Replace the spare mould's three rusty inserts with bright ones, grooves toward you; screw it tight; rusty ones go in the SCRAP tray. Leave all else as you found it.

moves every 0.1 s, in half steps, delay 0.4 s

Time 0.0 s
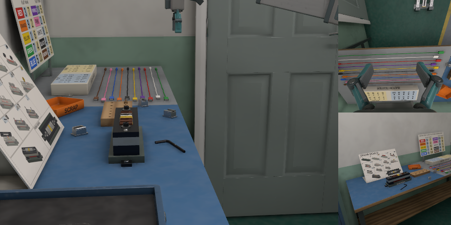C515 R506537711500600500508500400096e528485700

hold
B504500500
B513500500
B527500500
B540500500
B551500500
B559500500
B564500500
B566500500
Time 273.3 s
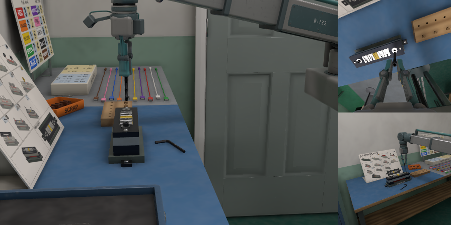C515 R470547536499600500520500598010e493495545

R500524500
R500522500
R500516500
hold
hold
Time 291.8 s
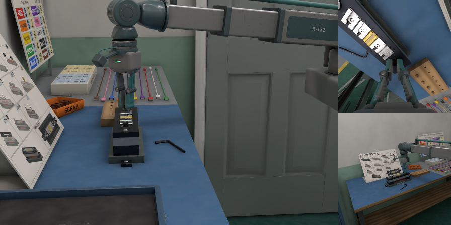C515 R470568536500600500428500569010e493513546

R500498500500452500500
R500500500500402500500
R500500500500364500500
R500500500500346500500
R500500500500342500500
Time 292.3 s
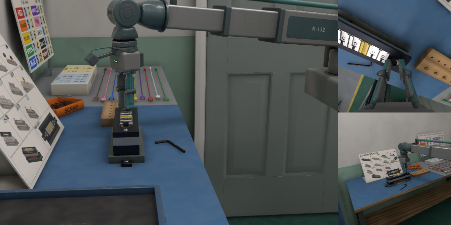C515 R470568536500600500441500581019e493513546

R500500500498340500500
R500500500498338500500
R500500500500338500500
R500500500500338500500
R500500500500338500500
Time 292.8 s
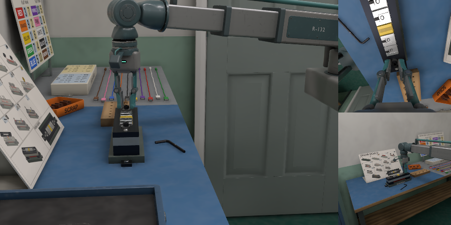C515 R470568536500600500400500501019e493513546

R500500500500338500500
R500500500500338500500
R500500500500338500500
R500500500500338500500
R500500500500340500500
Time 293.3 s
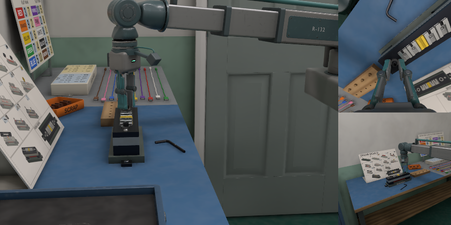C515 R470568536500600500456500410019e493513546

R500500500500340500500
R500500500500340500500
R500500500500338500500
R500500500500338500500
R500500500500338500500
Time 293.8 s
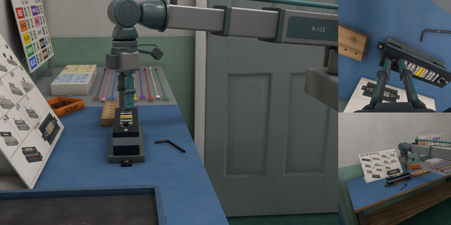C515 R470568536500600500561500421019e493513546

R500500500500338500500
R500500500500338500500
R500500500500338500500
R500500500500346500500
R500500500500388500500
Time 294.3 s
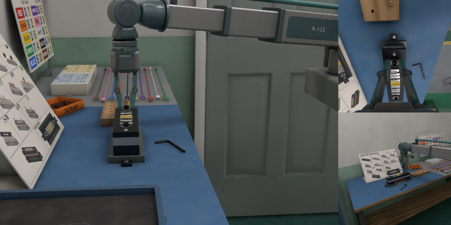C515 R470568536500600500598500520019e493513546

R500500500500436500481
hold
hold
hold
hold
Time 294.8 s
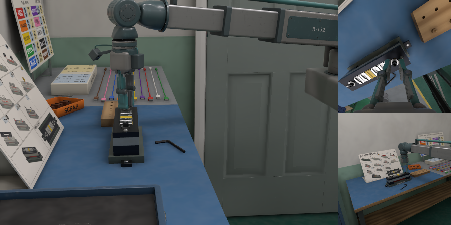C515 R470568536500600500537500593019e493513546

hold
hold
hold
R500502500500548500500
R500502500500594500500
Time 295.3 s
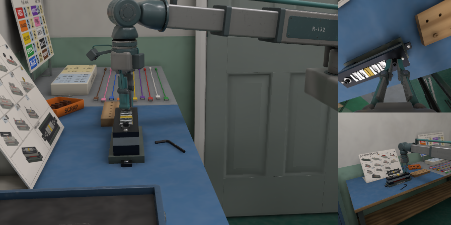C515 R470568536500600500531500595011e493513546

R500502500500632500500
R500502500500646500500
R500502500500650500500
R500502500500652500500
R500502500500652500500
R500502500500654500500
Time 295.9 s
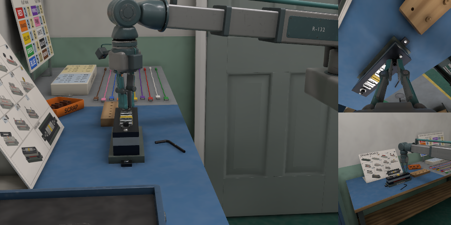C515 R470568536500600500572500570010e493513546

R500502500500654500500
R500502500500654500500
R500502500500652500500
R500502500500652500500
R500502500500652500500
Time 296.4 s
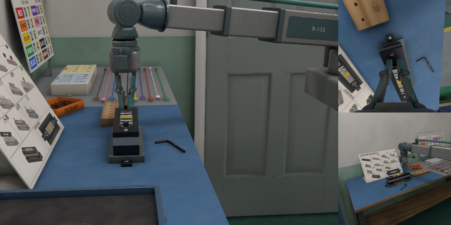C515 R470568536500600500596500472010e493513546

R500502500500652500500
R500502500500652500500
R500502500500652500500
R500502500500654500500
R500502500500654500500
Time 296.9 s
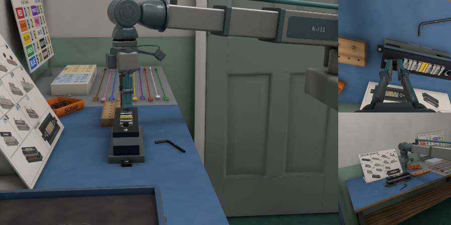C515 R470568536500600500524500403010e493513546

R500502500500654500500
R500502500500652500500
R500502500500652500500
R500502500500652500500
R500502500500652500500
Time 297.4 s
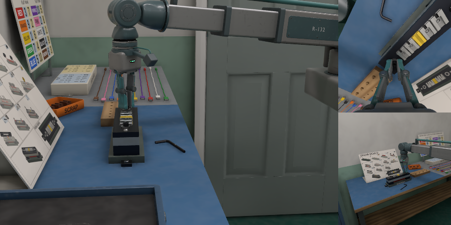C515 R470568536500600500420500440010e493513546

R500502500500650500500
R500502500500638500500
R500502500500620500510
R500502500500582500508
hold
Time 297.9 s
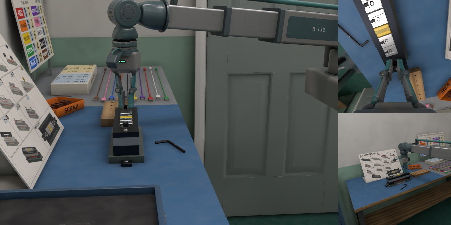C515 R470568536500600500404500530010e493513546

hold
hold
hold
R500498500500492500500
R500498500500450500500
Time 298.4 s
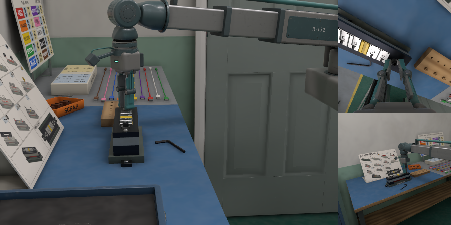C515 R470568536500600500442500581019e493514546

R500500500500402500500
R500500500500364500500
R500500500500348500500
R500500500500342500500
R500500500500340500500
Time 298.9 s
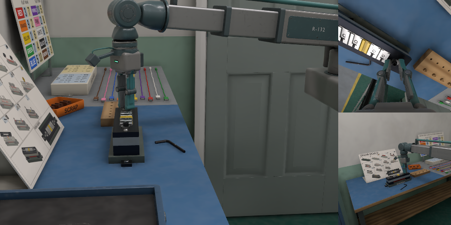C515 R470568536500600500433500574019e493514546

R500500500500338500500
R500500500500338500500
R500500500500338500500
R500500500500338500500
R500500500500338500500
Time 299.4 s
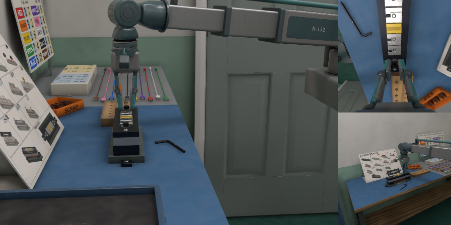C515 R470568536500600500405500468019e494514546

R500500500500338500500
R500500500500338500500
R500500500500338500500
R500500500500338500500
R500500500500340500500
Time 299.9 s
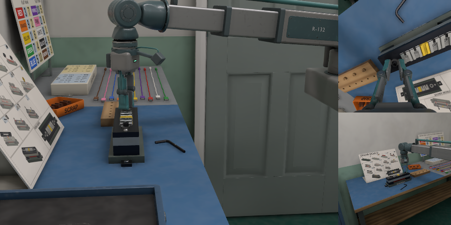C515 R470568536500600500488500401019e494514546

R500500500500340500500
R500500500500340500500
R500500500500338500500
R500500500500338502500
R500500500500338502500
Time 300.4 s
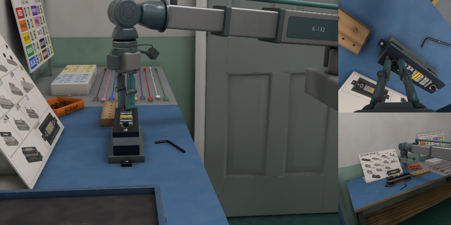C515 R470568536500600500584500445019e493513546

R500500500500338502500
R500500500500338500500
R500500500500346500500
R500500500500388500500
R500500500500436500481
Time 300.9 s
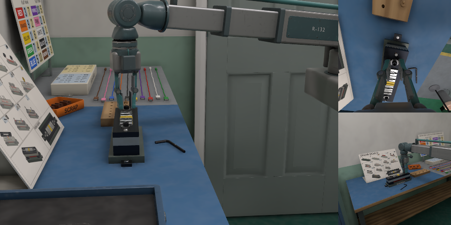C515 R470568536500600500586500551019e494513546

hold
hold
hold
hold
hold
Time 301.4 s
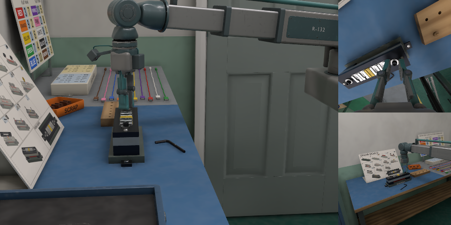C515 R470568536500600500532500595019e493513546

hold
hold
R500502500500544500500
R500502500500590500500
R500502500500626500500
R500502500500640500500
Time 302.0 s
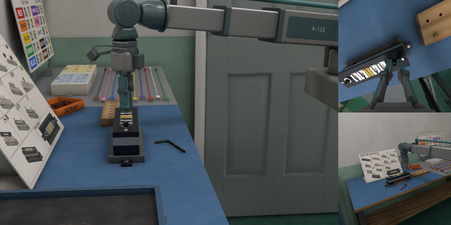C515 R470568536500600500531500595011e493513546

R500502500500644500500
R500502500500644500500
R500502500500644500500
R500502500500644500500
R500502500500646500500
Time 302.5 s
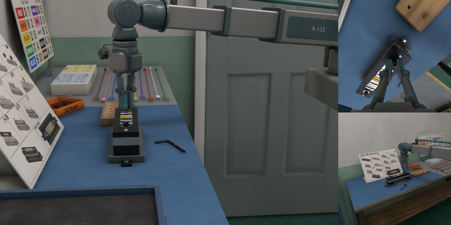C515 R470568536500600500583500556010e493513546

R500502500500646500500
R500502500500646500500
R500502500500644500500
R500502500500644500500
R500502500500644500500
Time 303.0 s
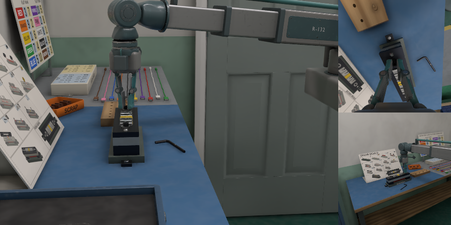C515 R470568536500600500595500470010e494514546

R500502500500646500500
R500502500500644500500
R500502500500632500500
R500502500500614500500
R500502500500578500500
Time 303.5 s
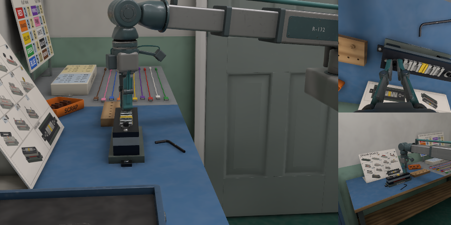C515 R470568536500600500526500404010e494514546

hold
hold
hold
hold
hold
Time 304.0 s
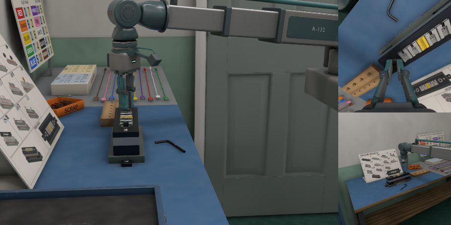C515 R470568536500600500441500419010e493514546

R500502500500500500510
R500502500500500500509
hold
hold
hold
hold
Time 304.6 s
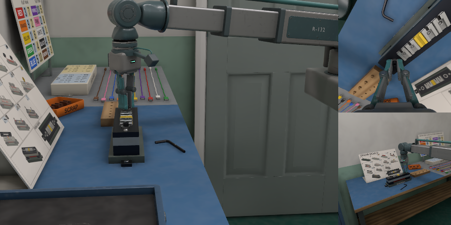C515 R470568536500600500438500422010e493514546

R502482498500494500500
R504454496500488500500
R515436489500462500503
R531442478500426500500
R546468469500392500500
R554496461500372500500
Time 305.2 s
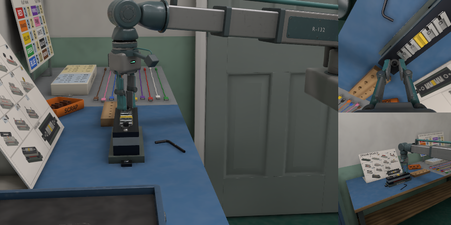C515 R470567536500600500439500421020e494512545

R556516461500366500500
R558528459500362498500
R558532459500362498500
R558534459500362500500
R558534459500362500500
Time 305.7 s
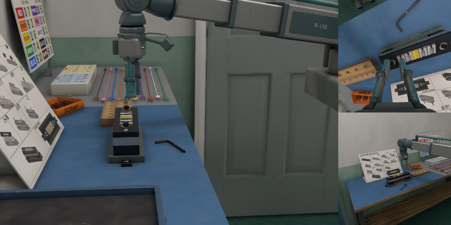C515 R478560531499600500494500400023e501507541

R558536461500362500500
R558534461500362500500
R556534461500362500500
R554542461500366500500
R550556463500376498500
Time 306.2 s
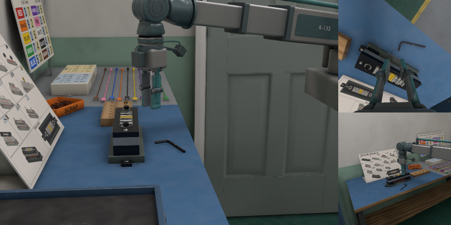C515 R489566523500600500578500437023e512513534

R542556472500402498500
R525538483500440500500
hold
hold
hold
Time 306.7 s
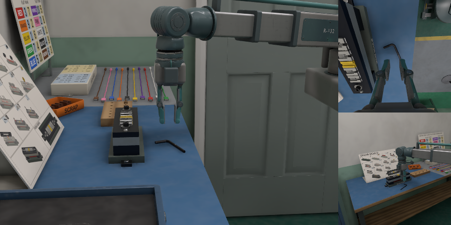C515 R499573516500600500599500516023e521518529

hold
R500516500500498498500
R500534500
R498546500500496500500
R498546500
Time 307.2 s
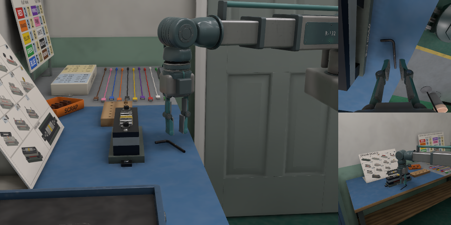C515 R502578514499600500591500541023e524522527

R500538502
R500528500
hold
R500508500
hold
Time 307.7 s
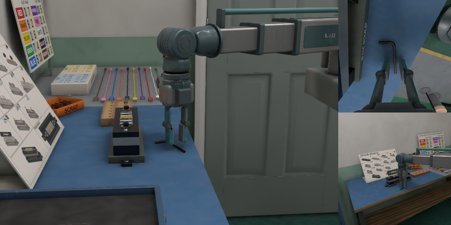C515 R502585514500600500590500543023e523527527

R500502500500500500477
hold
hold
hold
R500502500
hold
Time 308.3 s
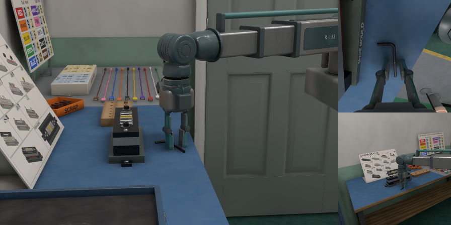C515 R502587514500600500590500543022e523530527

hold
hold
R500472500
R500444500
R500418500
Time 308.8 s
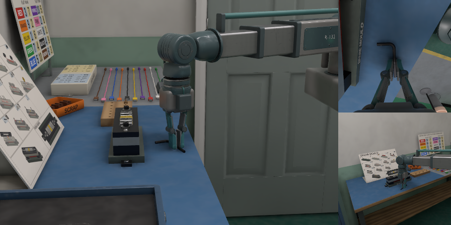C515 R502588514500600500590500543006e523530527

R498408502498502498500
R492406504492510494500
R481406509483520487500
R463416516471538476500
R447426523458552466500
R434446528450566455500
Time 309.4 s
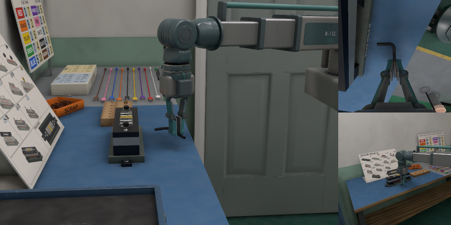C515 R502575514500600500590500543006e523518528

R430462532449572449500
R428474534449572441500
R426482532450570435500
R426484534452566429500
R426484534452562423500
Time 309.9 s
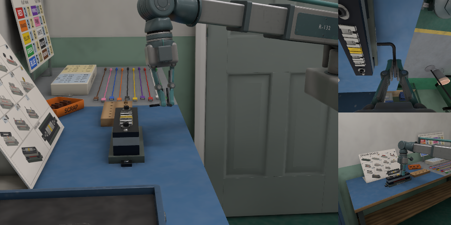C515 R495561517513597478598491519006e510509540

R426484534455558417500
R424484534455552413500
R424484536457544409500
R426484536457536407500
R426494536457526407500
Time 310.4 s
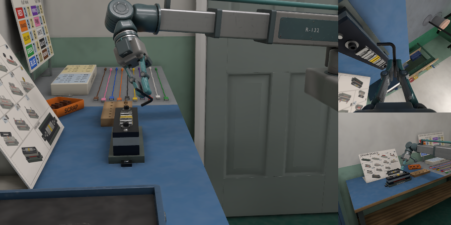C515 R481557524531571437584448483006e487518566

R430506534459518412500
R447528525470510432500
R469544516480506459500
R488538507491502481500
hold
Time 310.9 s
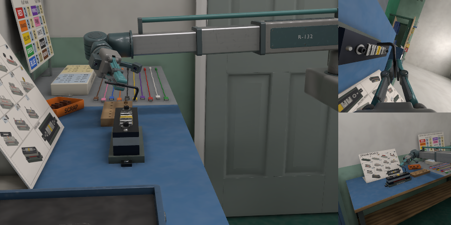C515 R466554531538525411531406487006e469538584

R498508500500500498500
R500502500
hold
hold
R496504502
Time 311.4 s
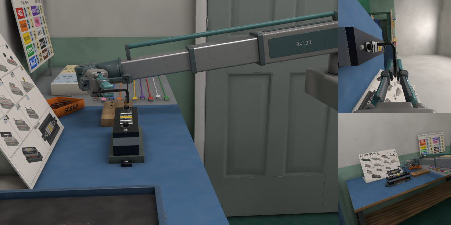C515 R459560534537500407500400500006e462556589

R492508502
R492510502
hold
R498506500
R500508500
R500508500
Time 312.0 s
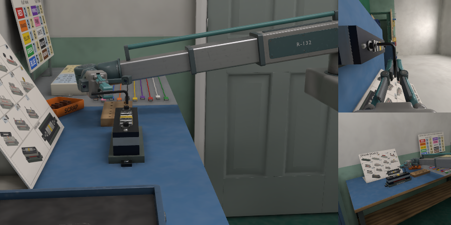C515 R458561534537500407500400500006e461557589

hold
hold
hold
hold
R500502500
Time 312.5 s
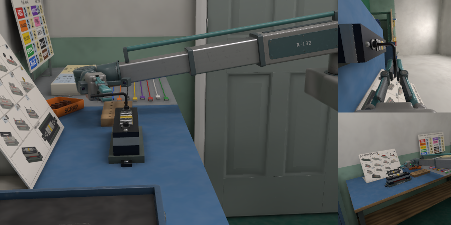C515 R458562534538500407500400500006e461558589

R500506500500500500514
hold
hold
hold
hold
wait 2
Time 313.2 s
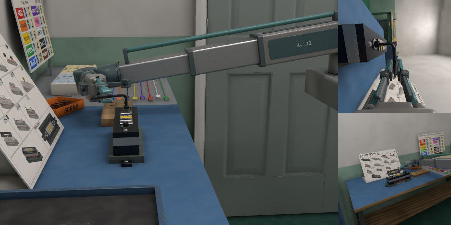C515 R458563534538500407500400500019e461559589

hold
hold
hold
hold
R498500498518500505500
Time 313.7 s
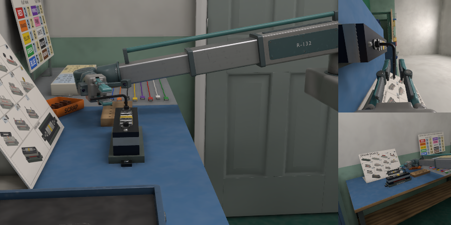C515 R458563534538500407500400500020e461559589

R498498496537500510500
R496496494557498515500
R498496494569498520500
R496498494575498522500
R496498494577498524500
